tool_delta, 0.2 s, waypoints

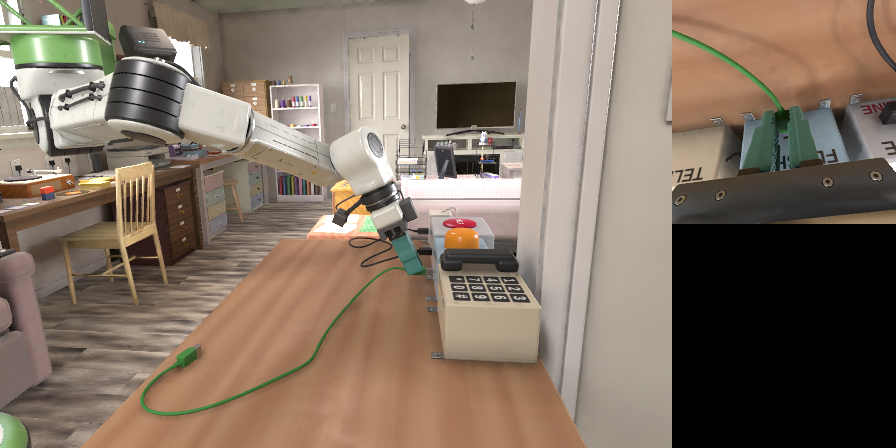R 130 276 776, 41 91 -7, 16 0 99, 15. Base. Camera 1171, -1 24 97, 100 3 0

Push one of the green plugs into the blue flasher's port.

R483500508500499500485 B500500500
